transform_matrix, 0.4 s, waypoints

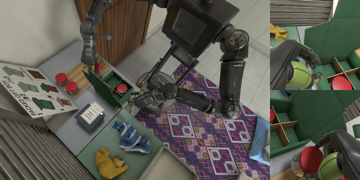R 544 -278 152, 1 0 -100, 74 67 1, 40, tips 15 9 125, 15 84 125, 6 45 63, -10 43 56, -22 42 51. L 509 9 160, 6 -70 -71, -100 -8 -1, 13, tips 15 -33 125, 24 -61 126, 6 -61 126, -10 -41 66, -22 -39 60. Base. Camera 732 170 872, -34 -22 -91, -71 70 10
right matrix: -0.674 0.739 0.014 0.544 0.739 0.674 -0.004 -0.278 -0.012 0.008 -1.000 0.152; gripper: 0.040; thumb: 0.015 0.009 0.125; index: 0.015 0.084 0.125; middle: 0.006 0.045 0.063; ring: -0.010 0.043 0.056; little: -0.022 0.042 0.051
left matrix: 0.055 -0.997 0.062 0.509 -0.707 -0.082 -0.702 0.009 0.705 -0.005 -0.709 0.160; gripper: 0.013; thumb: 0.015 -0.033 0.125; index: 0.024 -0.061 0.126; middle: 0.006 -0.061 0.126; ring: -0.010 -0.041 0.066; little: -0.022 -0.039 0.060
base: 0.000 0.000 0.000

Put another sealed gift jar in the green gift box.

right matrix: -0.792 0.611 0.007 0.493 0.611 0.792 0.002 -0.171 -0.004 0.005 -1.000 0.148; gripper: 0.025; thumb: 0.016 0.027 0.123; index: 0.016 0.068 0.124; middle: 0.006 0.044 0.063; ring: -0.011 0.043 0.056
left matrix: 0.055 -0.997 0.062 0.509 -0.707 -0.083 -0.702 0.009 0.705 -0.005 -0.709 0.159; gripper: 0.014; middle: 0.006 -0.062 0.126; ring: -0.010 -0.040 0.065
